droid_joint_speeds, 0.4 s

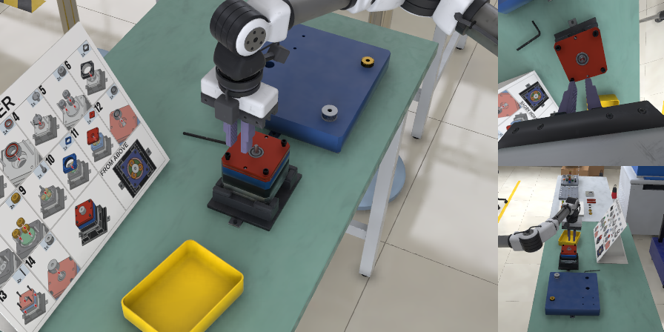R joints 14 102 -83 87 101 -97 -19, 717 285 153, 0 1 -100, -100 -7 0, 17. Torso joints 613. Camera 203 979 1024, 39 -55 -73, -81 -59 1

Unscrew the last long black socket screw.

[0.11, 0.14, -0.08, 0.28, 0.17, 0.15, 2.18, 0.84, 0.000]
